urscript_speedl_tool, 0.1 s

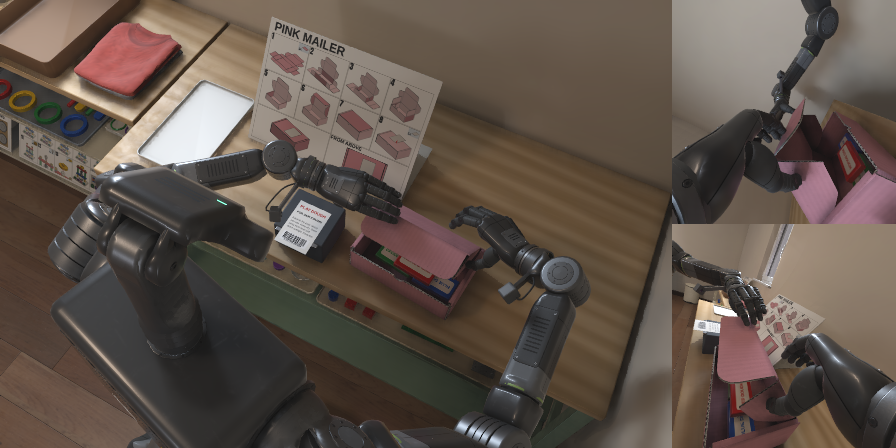R 260 1016 604, -44 84 32, -34 -48 81, 66, tips 14 6 125, 21 87 125, 4 87 125, -12 88 122, -27 90 109. L 101 1012 672, 78 63 1, -49 60 63, 67, tips 14 -6 124, 21 -89 125, 4 -87 125, -12 -88 121, -28 -90 109. Base. Camera 1924, 1 84 54, 100 -1 0

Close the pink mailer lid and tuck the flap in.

speedl(in_tool([0.035, -0.070, 0.052, -0.21, -0.01, -0.48]), a=5) # right
rq_move(93) # right
set_thumb([0.000, 0.000, 0.000]) # right
set_index([0.000, 0.000, 0.000]) # right
set_middle([0.000, 0.000, 0.000]) # right
set_ring([0.000, 0.000, 0.000]) # right
set_little([0.000, 0.000, 0.000]) # right
speedl(in_tool([0.098, 0.040, 0.015, 0.26, 0.10, 0.53]), a=5) # left
rq_move(119) # left
set_thumb([0.000, 0.000, 0.000]) # left
set_index([0.000, 0.000, 0.000]) # left
set_middle([0.000, 0.000, 0.000]) # left
set_ring([0.000, 0.000, 0.000]) # left
set_little([0.000, 0.000, 0.000]) # left
set_base([0.000, 0.000, 0.00])
